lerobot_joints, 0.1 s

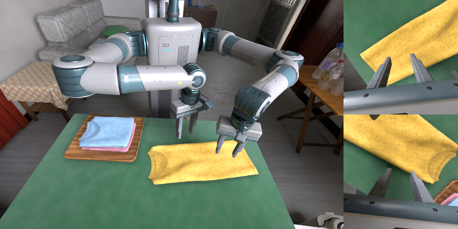R joints 99 27 -94 116 92 -88 78, 529 -77 861, 9 -2 -100, 19 -98 4, 52. L joints 95 17 -91 82 -86 94 34, 659 47 860, -2 4 -100, -53 -85 -2, 52. Torso joints 562. Camera 910 -280 1372, -68 25 -69, 29 95 5
{"right_j1.pos": 99.4, "right_j2.pos": 27.1, "right_j3.pos": -94.5, "right_j4.pos": 116.3, "right_j5.pos": 92.2, "right_j6.pos": -87.5, "right_j7.pos": 78.1, "right_grip.pos": 41, "left_j1.pos": 94.7, "left_j2.pos": 16.6, "left_j3.pos": -90.5, "left_j4.pos": 82.1, "left_j5.pos": -86.0, "left_j6.pos": 93.6, "left_j7.pos": 33.6, "left_grip.pos": 41, "t1.pos": 562.2}

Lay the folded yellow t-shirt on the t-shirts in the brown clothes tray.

{"right_j1.pos": 99.1, "right_j2.pos": 24.0, "right_j3.pos": -95.0, "right_j4.pos": 112.7, "right_j5.pos": 92.5, "right_j6.pos": -86.3, "right_j7.pos": 88.8, "right_grip.pos": 41, "left_j1.pos": 93.9, "left_j2.pos": 11.9, "left_j3.pos": -90.5, "left_j4.pos": 73.9, "left_j5.pos": -84.5, "left_j6.pos": 93.9, "left_j7.pos": 41.4, "left_grip.pos": 41, "t1.pos": 562.0}
